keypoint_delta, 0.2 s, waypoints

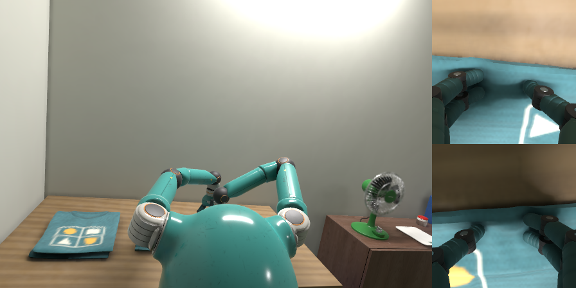R 80 649 1084, -1 100 -1, -99 -1 -15, 44, tips 0 -32 146, 12 30 147, -12 30 147. L 48 649 1313, 0 100 -1, 99 0 15, 45, tips 0 31 145, 12 -31 146, -12 -31 147. Base. Camera 669, 3 18 98, 99 -14 0

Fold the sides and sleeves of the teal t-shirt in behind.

R503503501492500498511500501t500506500i500495500m500495500 L503504501492499498509499500t500495500i500505500m500505500 B500500500
